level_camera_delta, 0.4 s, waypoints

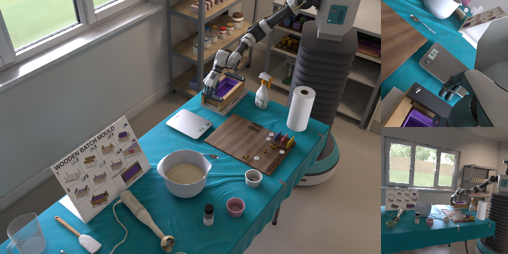R 126 1330 1747, -1 100 1, -59 0 -81, 34, tips 15 22 124, 23 70 125, 7 71 125, -10 42 57, -22 41 51. Base. Camera 1434, 0 67 74, 100 0 0

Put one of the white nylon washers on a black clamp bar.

R500498501500500500502t500499500i500502500m500502500r500499507l501498505 B500500500
